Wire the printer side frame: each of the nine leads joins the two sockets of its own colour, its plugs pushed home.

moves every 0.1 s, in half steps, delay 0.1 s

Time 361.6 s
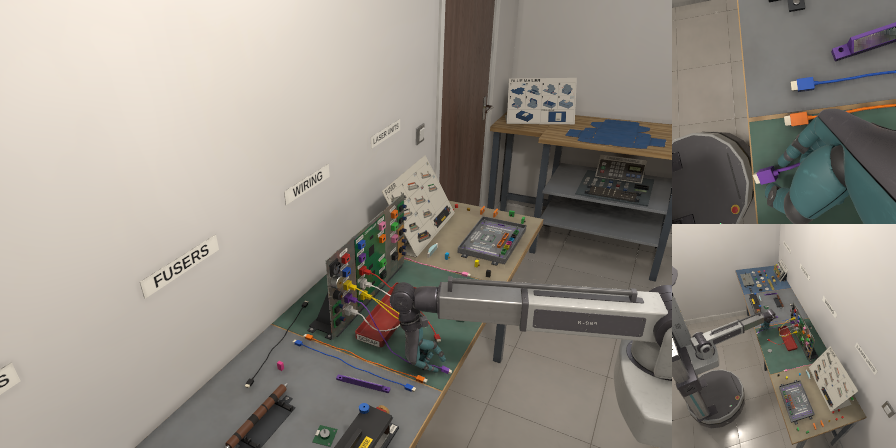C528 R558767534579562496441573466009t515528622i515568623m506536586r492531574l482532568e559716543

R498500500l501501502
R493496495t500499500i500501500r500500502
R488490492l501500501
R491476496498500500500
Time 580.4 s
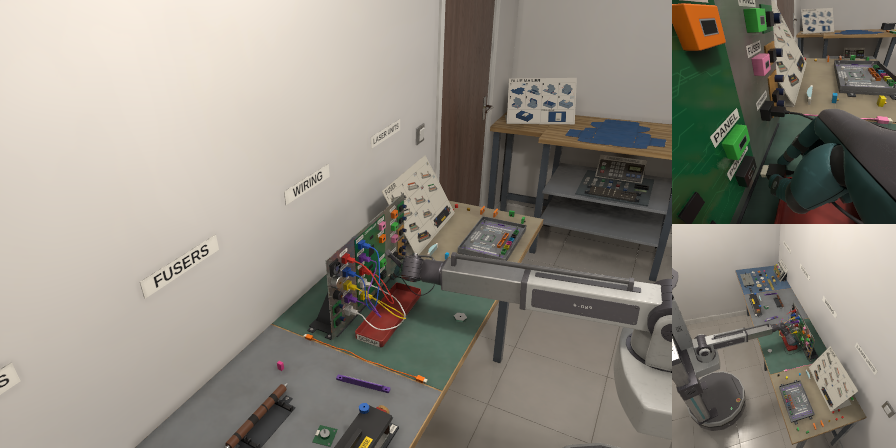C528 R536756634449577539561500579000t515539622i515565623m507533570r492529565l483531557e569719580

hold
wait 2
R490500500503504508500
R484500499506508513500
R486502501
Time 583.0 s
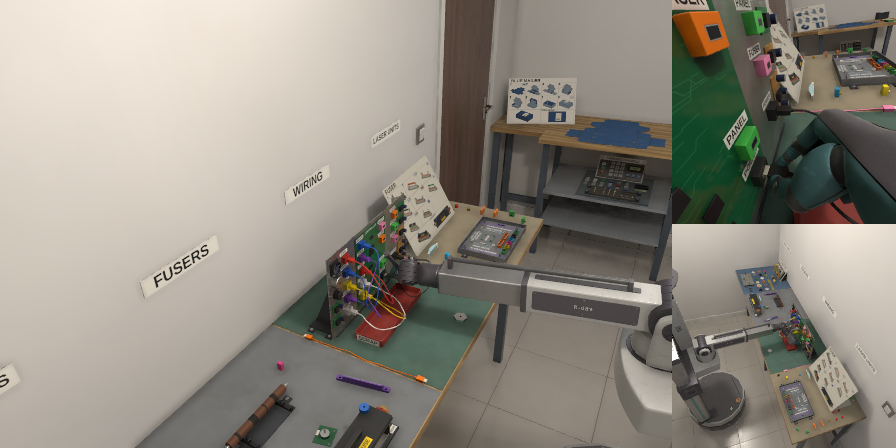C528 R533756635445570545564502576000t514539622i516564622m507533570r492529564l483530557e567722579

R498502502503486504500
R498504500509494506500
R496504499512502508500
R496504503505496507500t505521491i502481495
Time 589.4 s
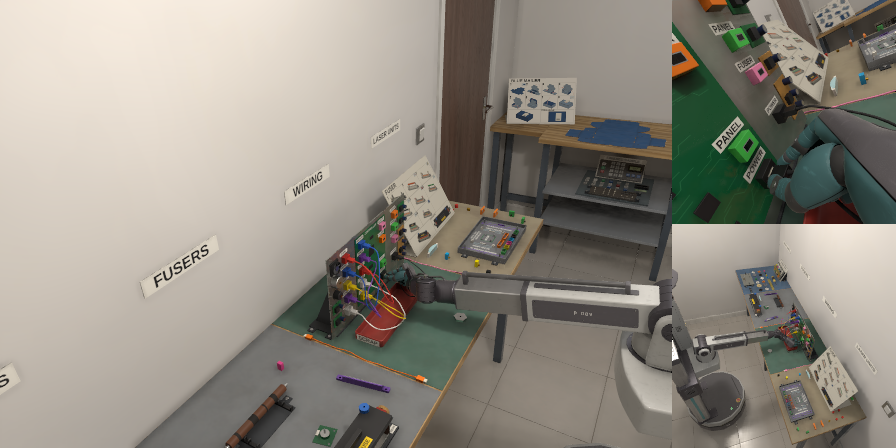C528 R532757635423542548555505583000t515539622i516563622m507533570r492529564l483530557e577733577

R489504508500492498500
R491506508509484504500
R491508508514488508500
R489506506503502506500
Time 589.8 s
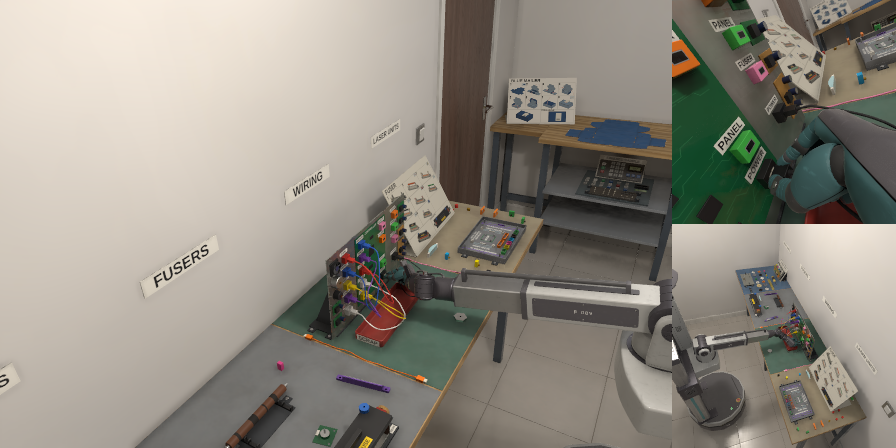C528 R532757636422542546552505585000t515539622i516563622m507533570r492529564l483530557e579734577

R486502502492514501500
R487502504494508499500
R489502506499496496500
R491502506502492498500t502522490i503479494
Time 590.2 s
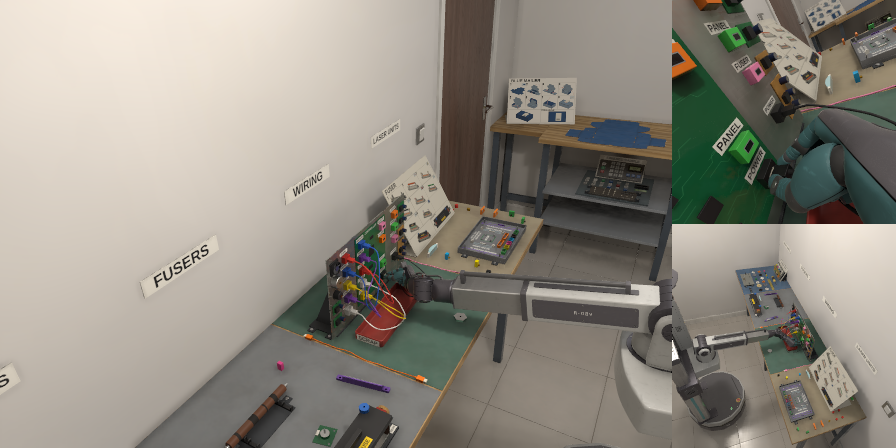C528 R532757635423541549556506583000t515539622i516564622m507533570r492529564l483530557e578734576

hold
R489504506
hold
R489504506500500500500
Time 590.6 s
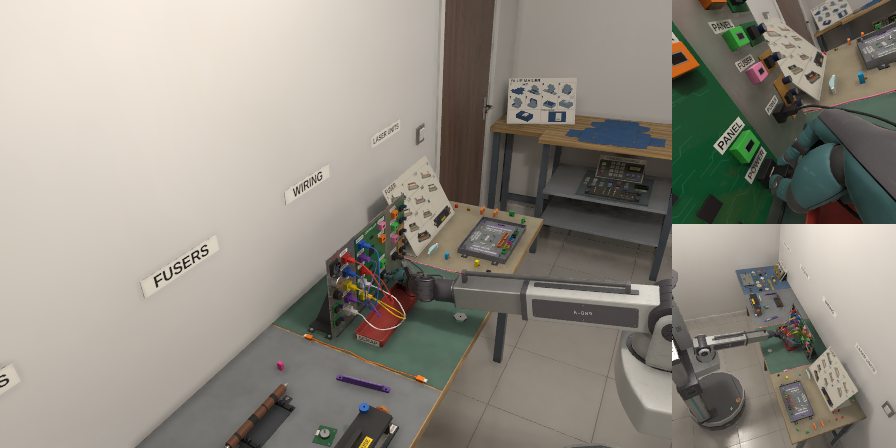C528 R532757636422541547554505584000t514539622i515564622m507533570r492529564l483530557e579734577

R489506504505502503500
R489508504510502508500
R489506506505494507500
R489502508496488501500
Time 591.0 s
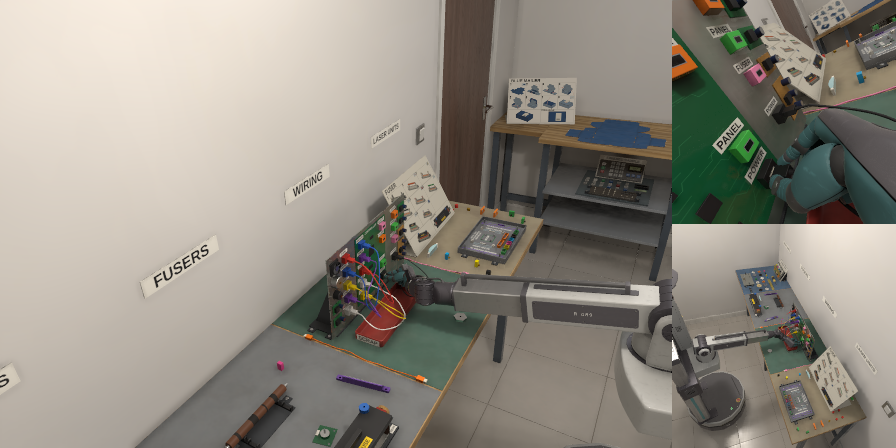C528 R531757636421537549553503585000t514539622i515564622m507533570r492529564l483530557e579737576

R489500508489498498500
R487500504485512497500
R487500504489506496500
R491502506498492498500
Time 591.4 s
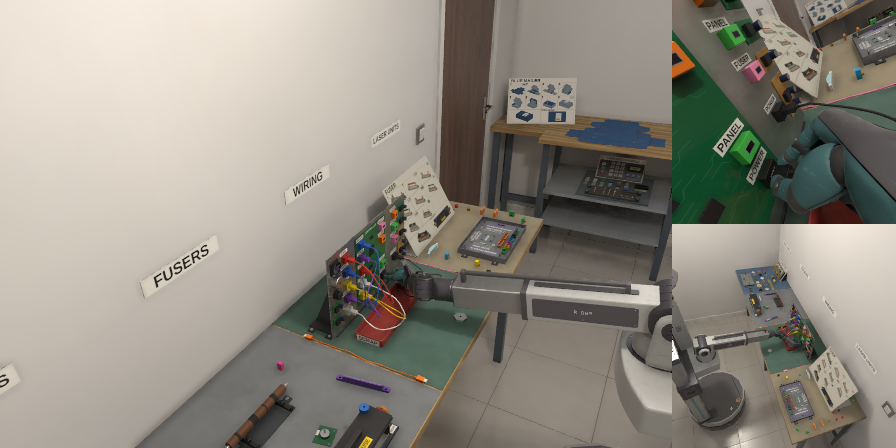C528 R531757636423542547555509583000t513540622i515564622m507533570r492529564l483530557e577733577

R493506507509484504500
R493508505516486507500
R490506502505502505500
R488502500492516501500
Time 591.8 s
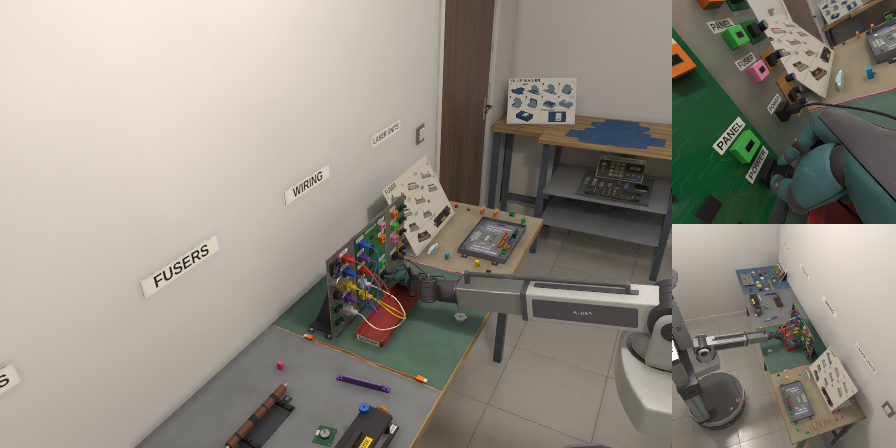C528 R531757636419537545551506586000t514539622i515564622m507533570r492529564l483530557e581736578

R488500502493508497500
R491502504499494496500
hold
hold
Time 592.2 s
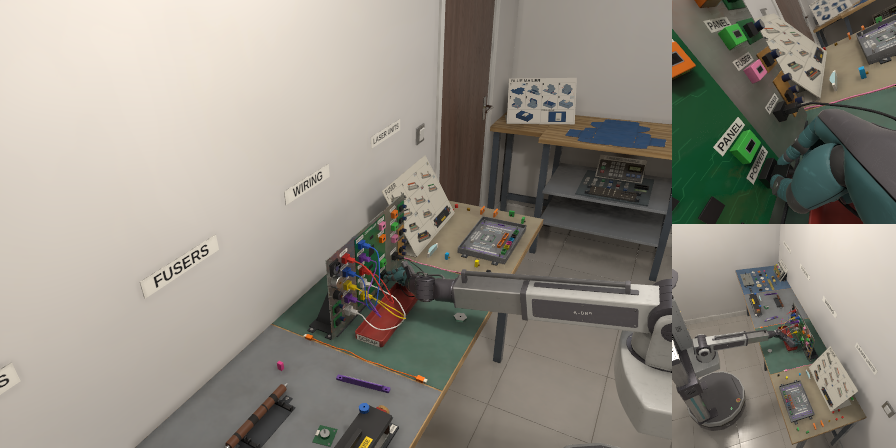C528 R531757636420539546552507585000t513539622i515564623m507533570r492529564l483530557e579735578

R491502504
hold
R491502504500500498500
R489502504497504496500
R486502502495506495500
R489502504495498497500
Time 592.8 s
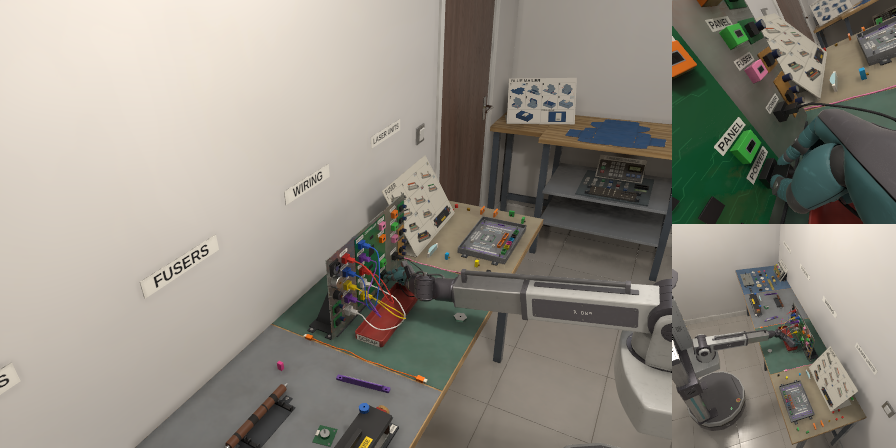C528 R531757636422541547554507584000t513540622i515564623m507533570r492529564l483530557e578734578

R491504506500490500500
R491504506503494504500
R489504504503500504500
R488504502500502502500
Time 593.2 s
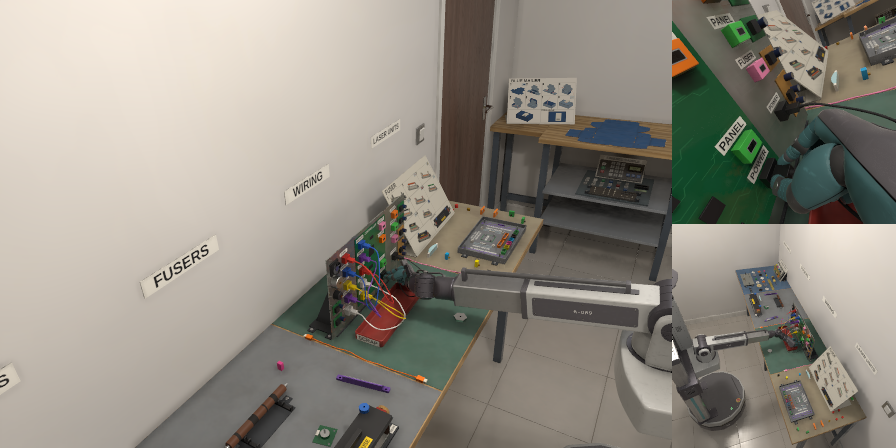C528 R531757636421541545552508585000t513540622i515565623m507533570r492529564l483530557e579734578

hold
hold
R494502503t505516494i503483496
R498502500t504513495i502486497
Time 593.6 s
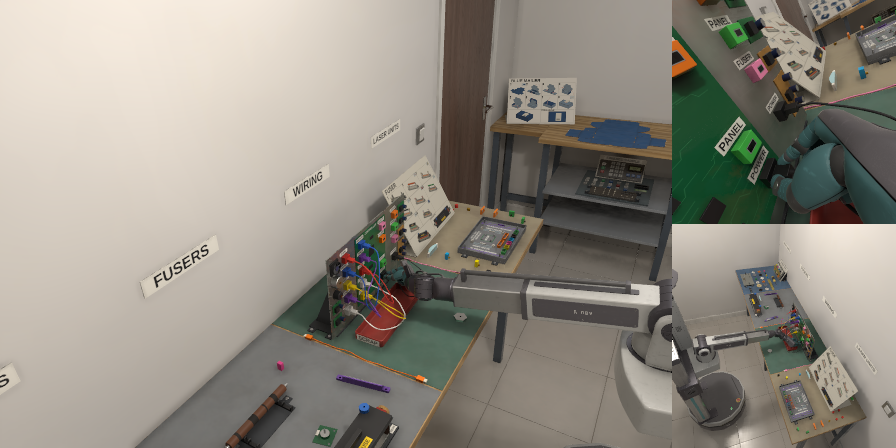C528 R531757636421541546553508584000t513540622i515565623m507533570r492529564l483530557e579734578

R498502500t503511496i501489498
R498502500t502510496i501491498
R500502500t502509497i501492498m500500501l501501501
Rt502508498i501493499m500500502r499501500l501501502
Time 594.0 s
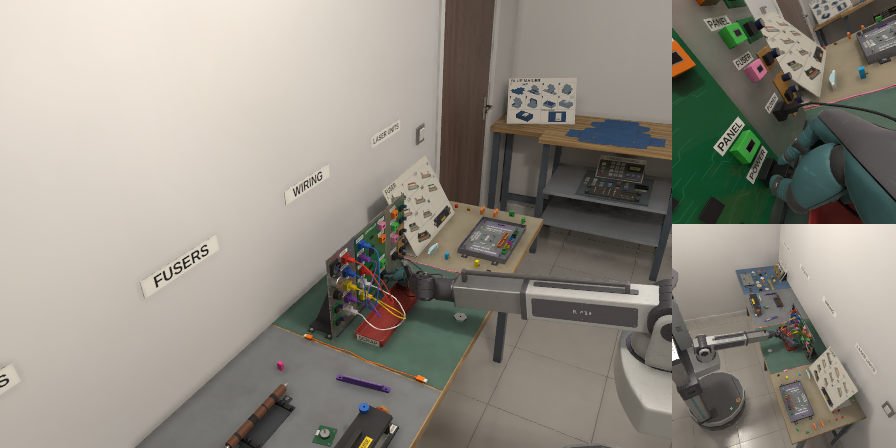C528 R531757636421541546553508584000t514539622i515565623m507533570r492529564l483530557e579734578

Rt501506498i501494499m500500504r499501502l501500504
R500500500m500500505r499500503l501500505
Rm500501505r500500503l501500505
Rr500500502
Rt500504498i500496499l500500502
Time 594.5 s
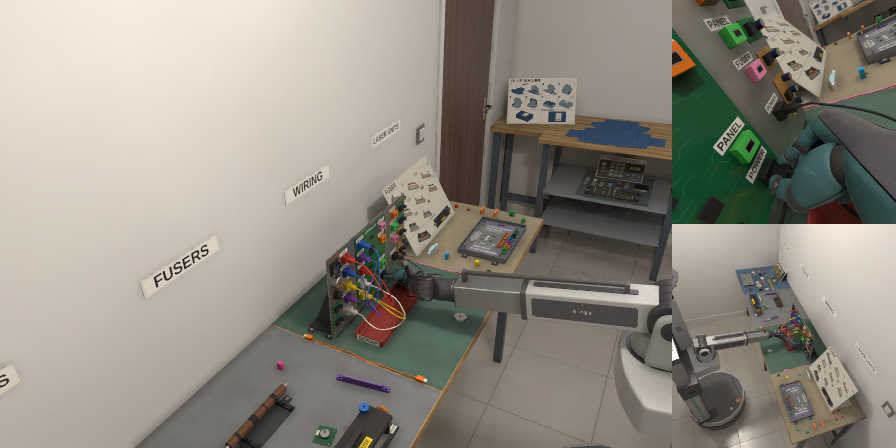C528 R531757636421541546553508585000t514538622i515566623m507534576r492530570l483531562e579734577

R500502500t500502500i500499500m500500499r500500499l500500499
Rt500499500i500501500m500499498r500500498
R500502500
R502500500t500499500
R514496498t500499500i500501500
R527490493t500497500i500503500
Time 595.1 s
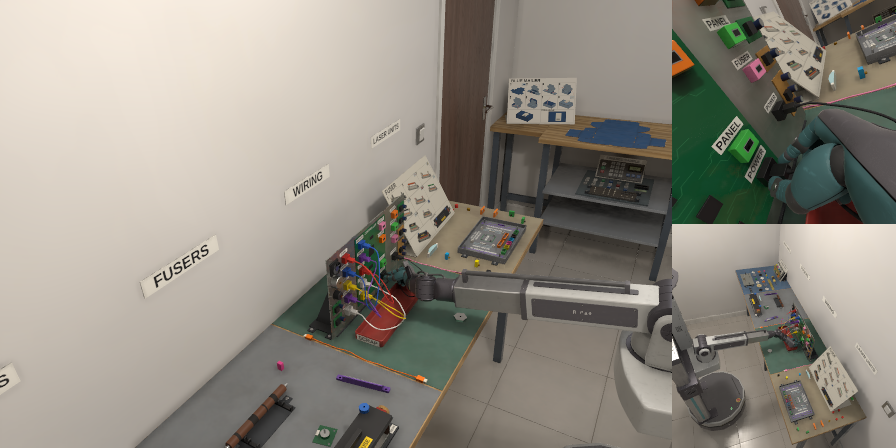C528 R532757635421541546553508585000t514537623i515567623m507533574r492530568l482531560e581734577

R540478485499498496500t500491499i500506500m500501503r500500503l500500502
R547466479498496490500t501489499i500504500m500502505r500500505l500501506
R555452478496494480500t501492500m500502506r500500505l500501505
R556438482495490472500i500499500m500502505r499500504l500501505
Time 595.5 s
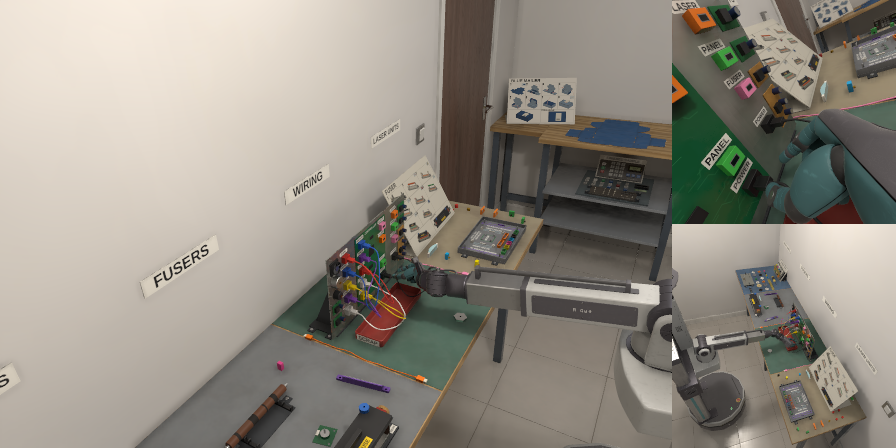C528 R541751632422545544551506586010t515528622i516572623m507534578r492530572l482531564e588729574

R550430487495482472500t501500500i499498500r499501503
R539426493496474476500t500501500i499497500m499501503r500501503
R526426497497470482500m499501505r500501502l500501502
R513428502498466486500r500501502l500501502
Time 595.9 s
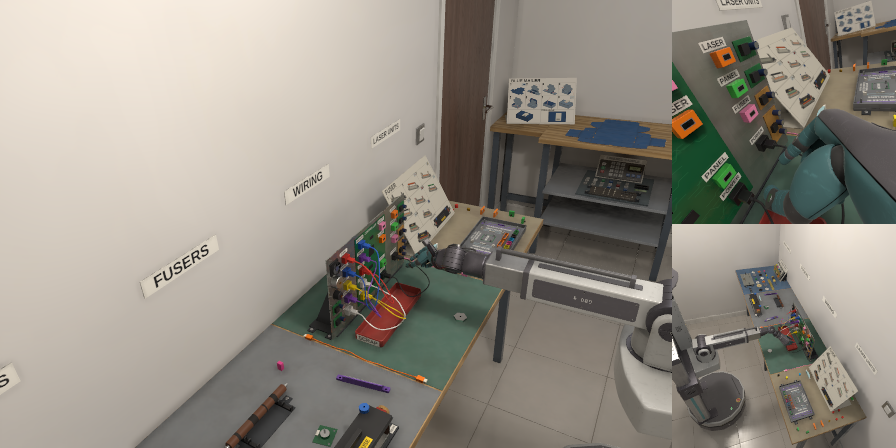C528 R552734628427562528536500593011t515526622i515569623m506536584r492530577l482532568e602707575

R505432505498464490500i500499500m500501502l500501503
R501434508501462494500m500500501l500500502
R499436506501462494500
R499440506499466494500m500500501l500500501
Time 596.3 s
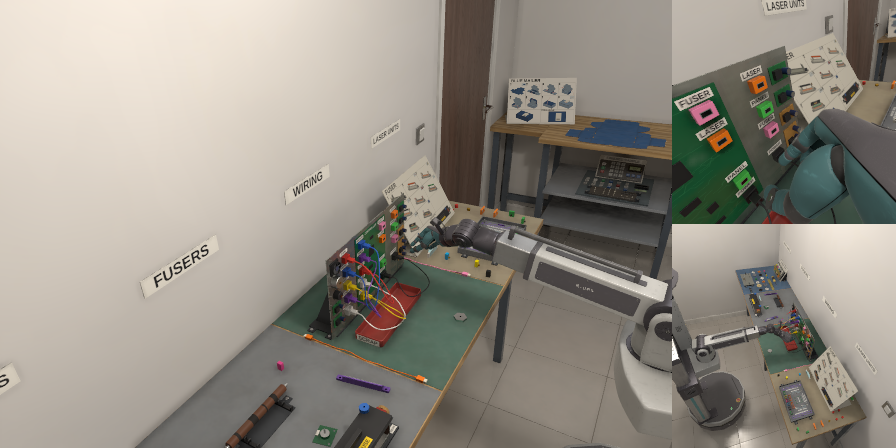C528 R552720628426567507509499600011t515527622i515568623m506536586r491531578l482532570e610693582

R499454504499474496500
R498470502500482498500
R498486500
R498496502500496500500
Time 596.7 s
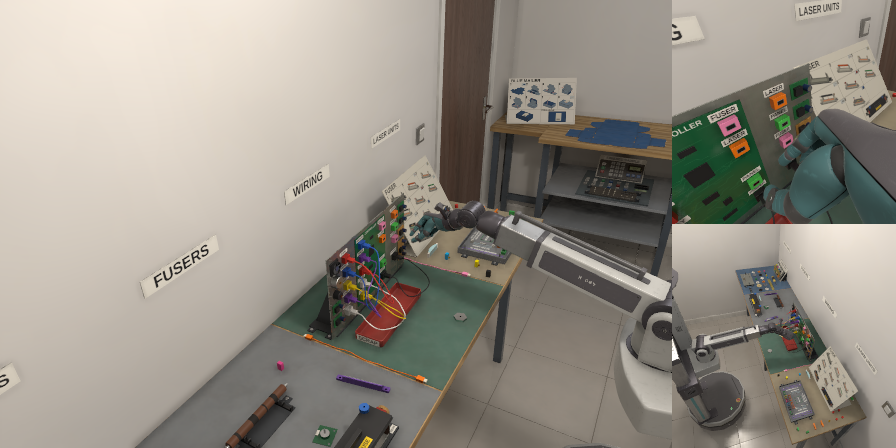C528 R552712628427568496495500600011t515527622i515568623m506536587r491531578l482532570e612686587

hold
hold
hold
B500497500
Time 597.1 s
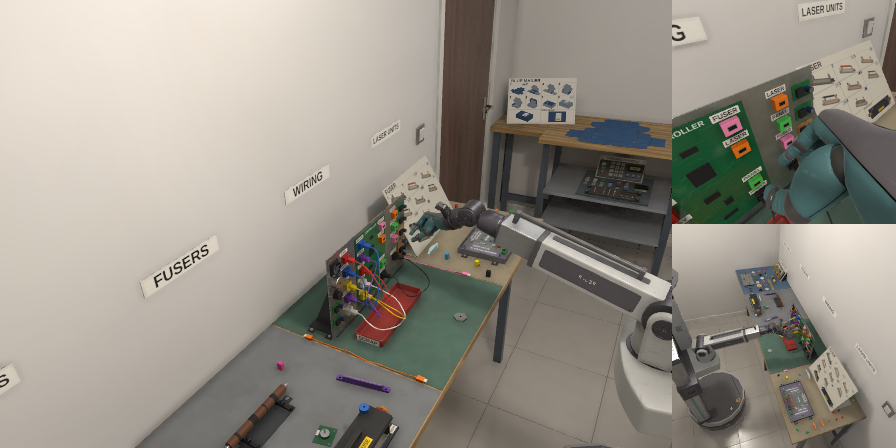C528 R552712628427568496494500600011t515527622i515568623m506536587r491531578l482532570e612687588

B500491500
B500485500
B501479500
B501473500
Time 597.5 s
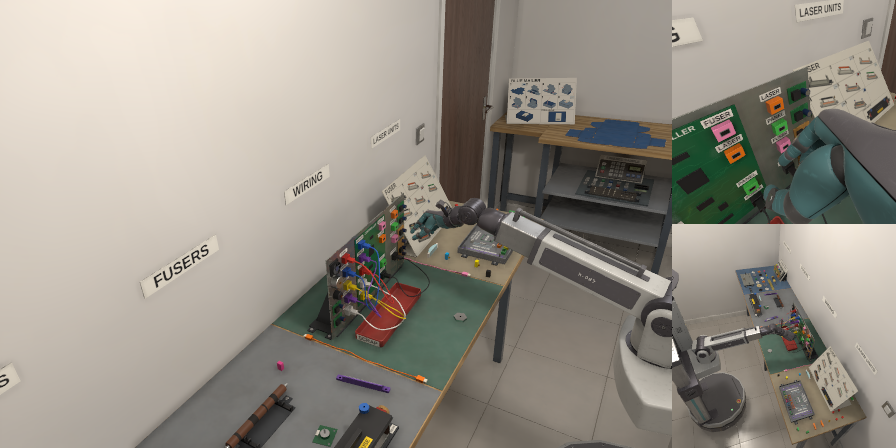C528 R554712634427568496494500600011t515527622i515568623m506536587r491531578l482532570e614687593

B501468500
B501463500
B501457501
B501452501
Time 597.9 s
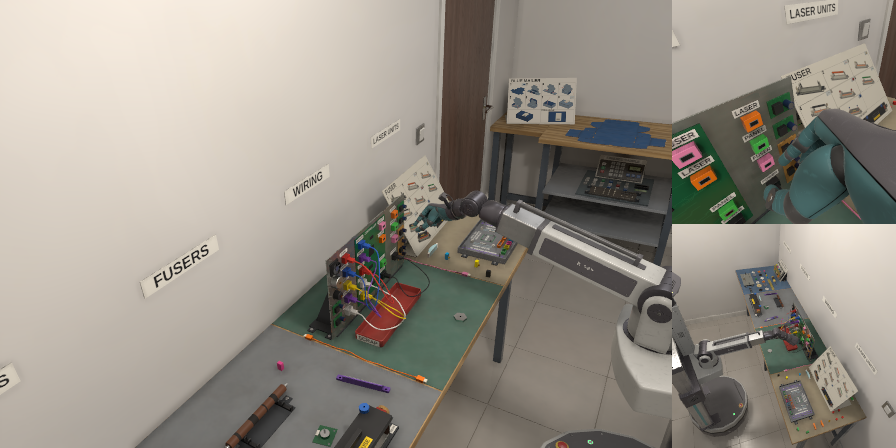C528 R559712648427568496494500600011t515527622i515568623m506536587r491531578l482532570e619687608

B501447500
B501443500
B501440500
B501436501
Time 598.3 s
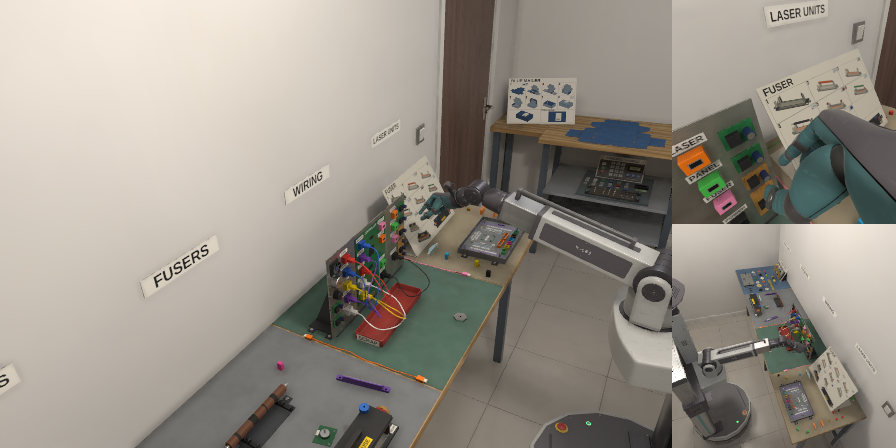C528 R566713668427568496494500600011t515527622i515568623m506536587r491531578l482532570e625687625

B502433501
B502431500
B501429500
B501428501
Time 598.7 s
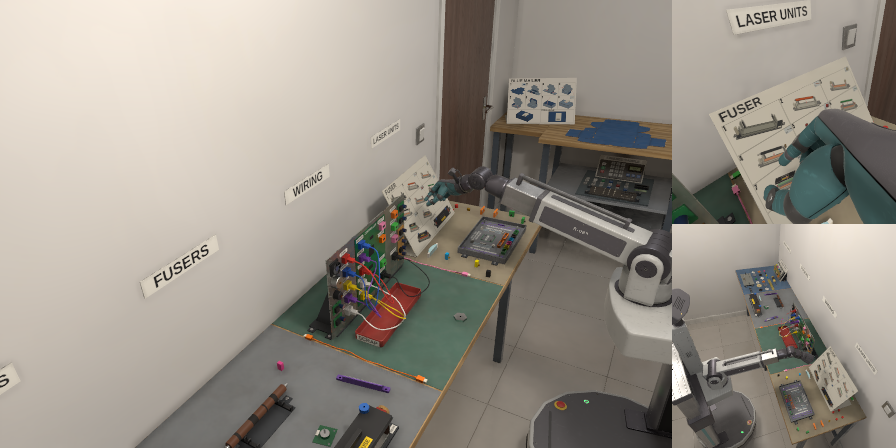C528 R577713700427568496494500600011t515527622i515568623m506536587r491531578l482532570e637687659

B502427501
B502427500
B502427500
B502427500
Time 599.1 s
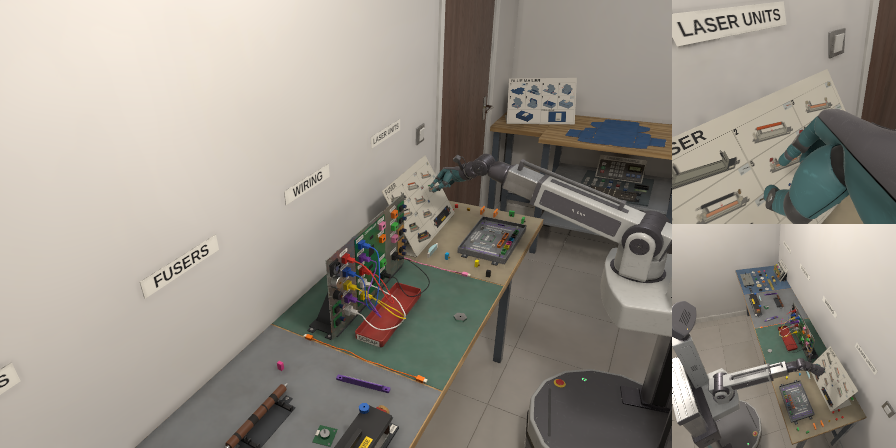C528 R587713730427568496494500600011t515527622i515568623m506536587r491531578l482532570e647687689

B501428501
B501430501
B502433500
B502436500
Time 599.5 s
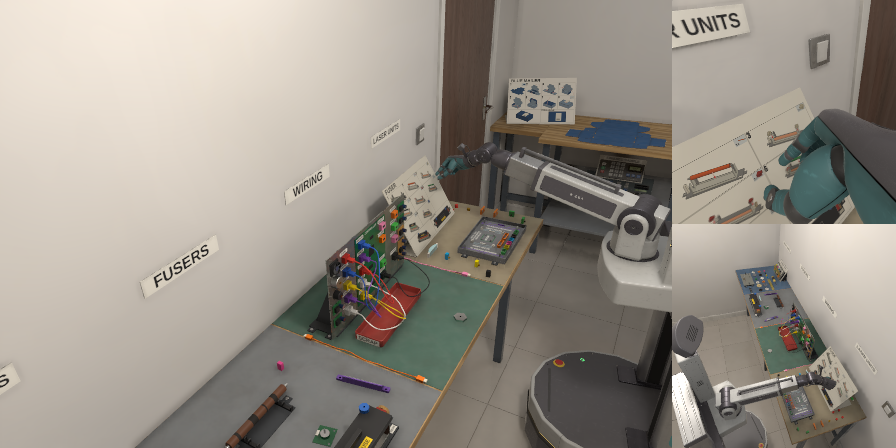C528 R597712759427568495494500600011t515527622i515568623m506536587r491531578l482532570e657687718

B501439500
B501442501
B501446501
B501450500
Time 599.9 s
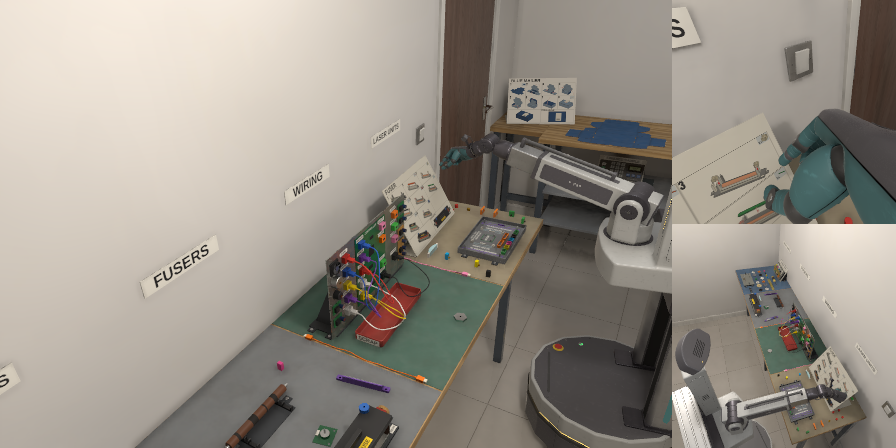C528 R605713783427568495493500600011t515527622i515568623m506536587r491531578l482532570e665687742

B501455500
B501460500
B501466500
B501472500
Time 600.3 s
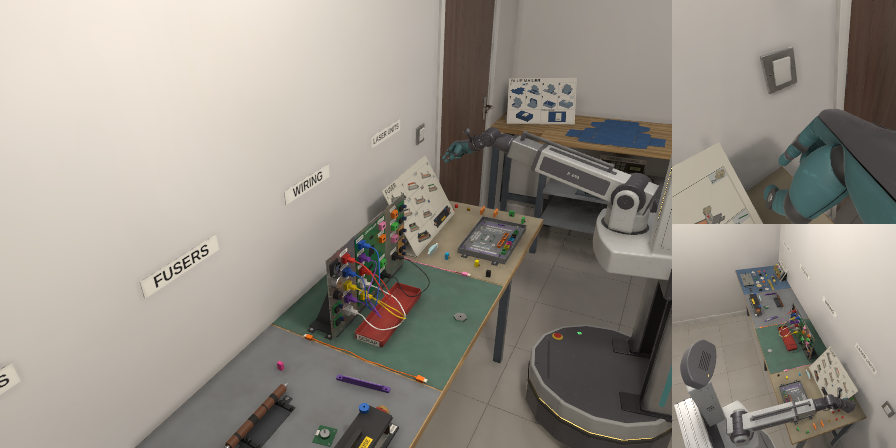C528 R611713800427568495493500600011t515527622i515568623m506536587r491531578l482532570e671687759

B500477500
B500483500
B500489500
hold
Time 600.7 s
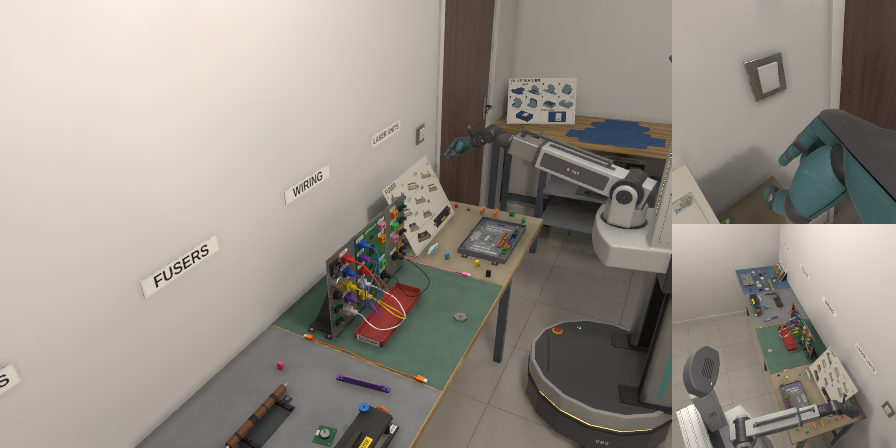C528 R614713807427568495493500600011t515527622i515568623m506536587r491531578l482532570e674687766

hold
hold
hold
hold
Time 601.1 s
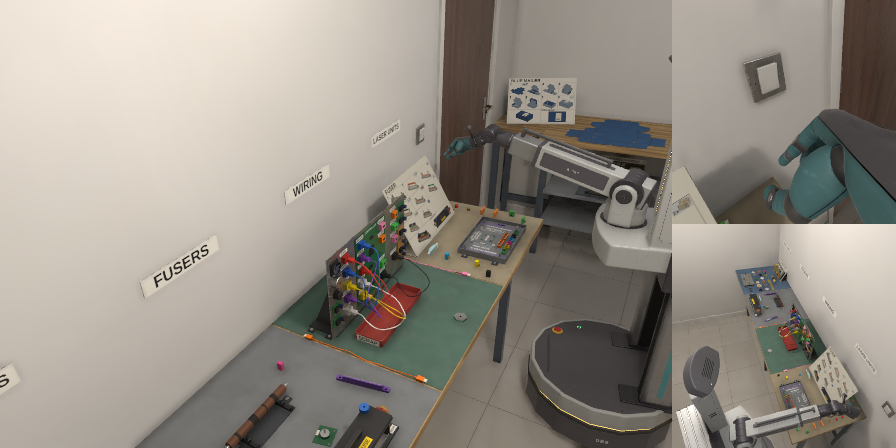C528 R614713807427568495493500600011t515527622i515568623m506536587r491531578l482532570e674687766

R496516503500494498500
R493536505502486498500
R488556510501476496500
R486572511501468496500
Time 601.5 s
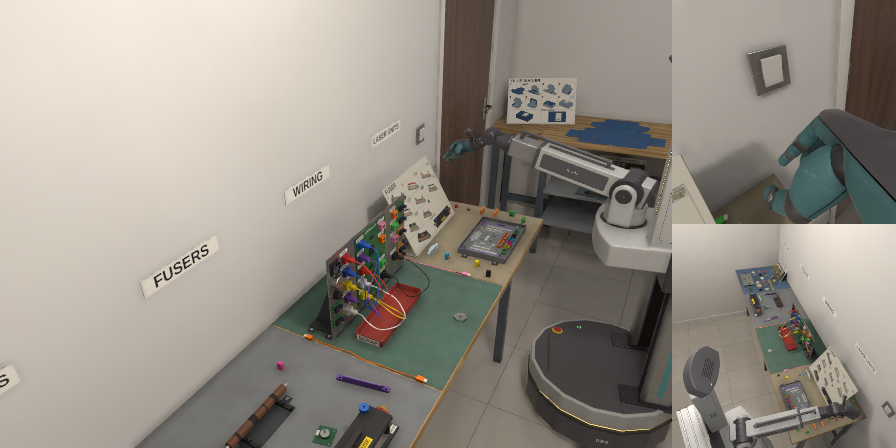C528 R613718807429569491486499599011t515527622i515568623m506536587r491531578l482532570e674689768

R484580511501464496500
R482584511501464494500
R476584514501464494500
R470580516501466494500t500503500i500497500
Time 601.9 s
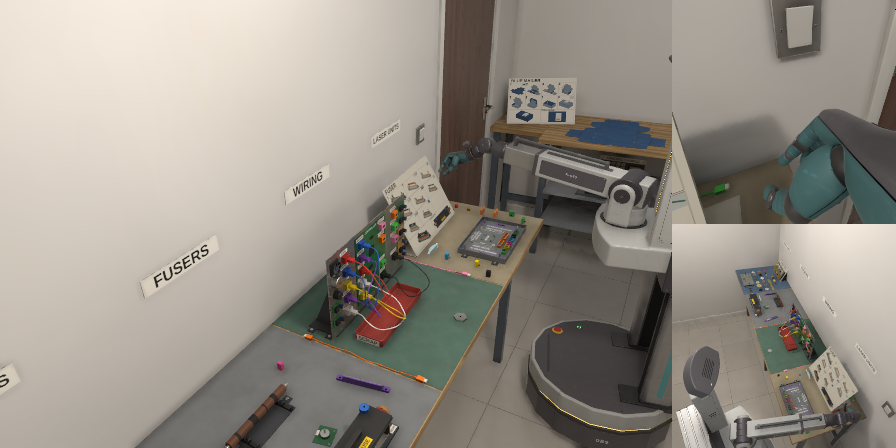C528 R609735809436572473461499592011t515527622i515568623m506536587r491531578l482532570e673702779

R462572517501472496500t500505498i501494499r500500499
R453562521502478498500t500502500i500498500
R447550520502486498500
R445538520502490498500
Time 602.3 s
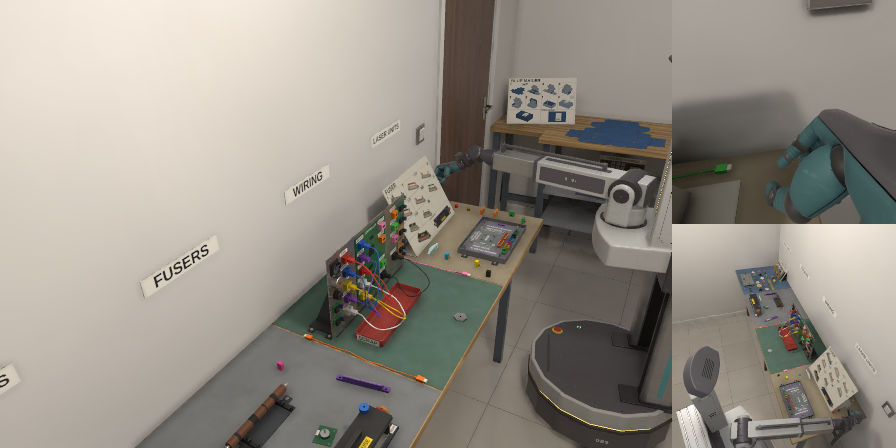C528 R601750812444574462443500582005t515530622i515565623m506536587r491531578l482532570e666714791

R445532520500494500500
R447530520500496500500
R458522514500496500500
R473514509
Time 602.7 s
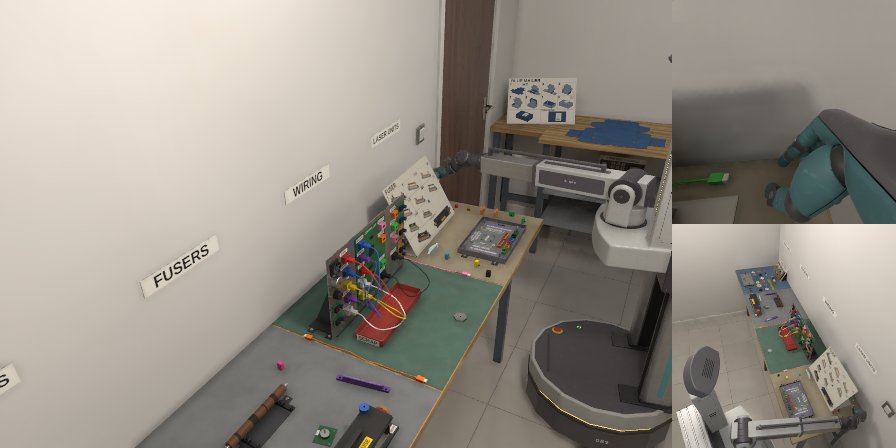C528 R589757816447574459439500580007t515529622i515566623m506536587r491531578l482532570e654721799

R489506504
hold
hold
hold
hold
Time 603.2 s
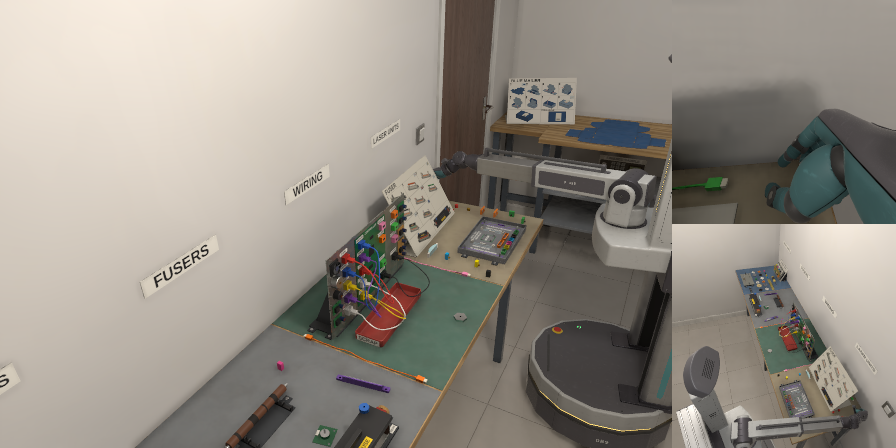C528 R587758817447574459439500579007t515529622i515566623m506536587r491531578l482532570e651722800

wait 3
R491510497500500498500t500499500i500501500
R481522493498500498500
R472530491495500497500
R470532491495500497500
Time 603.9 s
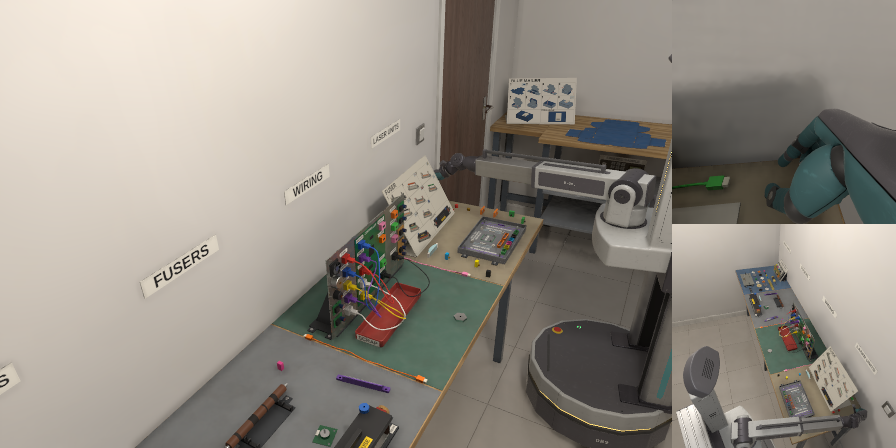C528 R584762816448574458439502579008t515528622i515567623m506536587r491531578l482532570e649724800

R469530487495500497500
R471526483
R474516478
R479506475
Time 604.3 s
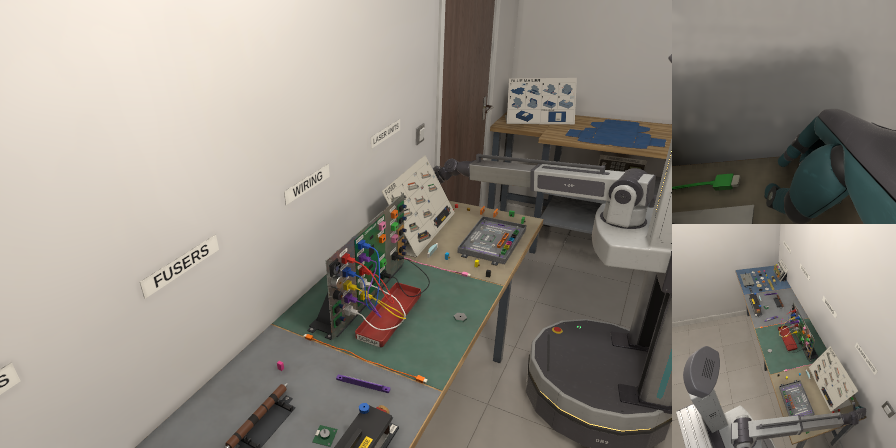C528 R578768813449574456439505579008t515528622i515567623m506536587r491531578l482532570e642729799

R481502473
R481502471
R484500477
R489500484
